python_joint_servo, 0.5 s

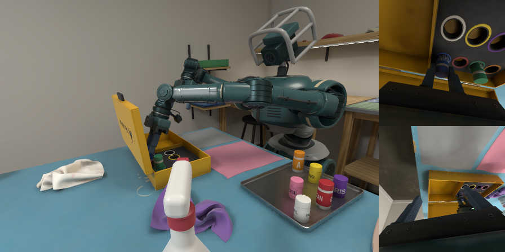R joints 125 56 -98 114 -81 76 -145, 466 -185 167, 46 21 -86, -43 90 0, 100. L joints 104 -3 -105 44 -88 74 -128, 663 0 63, 42 3 -91, -7 100 0, 28. Torso joints 260. Base. Camera 792 668 338, -38 -88 -29, -91 41 -6
right.servo_j([2.176, 0.971, -1.710, 1.995, -1.409, 1.326, -2.530])
right.gripper.move(0.100)
left.servo_j([1.822, -0.058, -1.837, 0.761, -1.535, 1.286, -2.241])
left.gripper.move(0.028)
torso.move(0.260)
base.move(0.000, 0.000, 0.000)

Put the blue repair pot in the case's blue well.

left.servo_j([1.822, -0.053, -1.839, 0.777, -1.537, 1.284, -2.229])
left.gripper.move(0.022)
